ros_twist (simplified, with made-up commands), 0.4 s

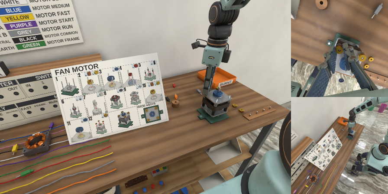R 439 -160 131, 0 0 -100, 61 -79 0, 19. Base. Camera 16 244 489, 77 -24 -59, -33 -94 -6

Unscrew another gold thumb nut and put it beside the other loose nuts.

twist: {linear: {x: 0.000, y: 0.000, z: 0.000}, angular: {x: 0.00, y: 0.00, z: 2.25}}
gripper: {position: 0.009}
cmd_vel: {linear: {x: 0.000, y: 0.000}, angular: {z: 0.000}}
